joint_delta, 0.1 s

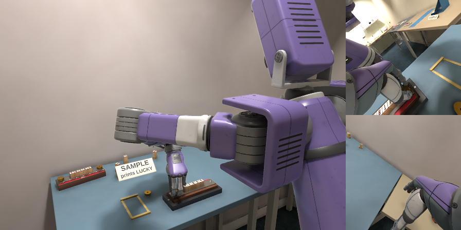R joints 25 81 11 126 -114 71 -144, 450 -351 185, 0 0 -100, 100 0 0, 96, tips 15 -12 123, 21 106 124, 4 106 125, -13 107 122. L joints 117 39 -111 95 112 -96 -140, 402 200 52, 0 0 -100, 98 -22 0, 15, tips 22 -31 124, 23 -61 125, 6 -60 124, -10 -42 56. Torso joints 406. Base. Camera -280 579 561, 84 -47 -27, -49 -87 -1

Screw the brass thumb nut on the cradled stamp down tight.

R499499501500500500500500 L501489497507481486476485t488476490i499513496m500509496r500500500 B500500500
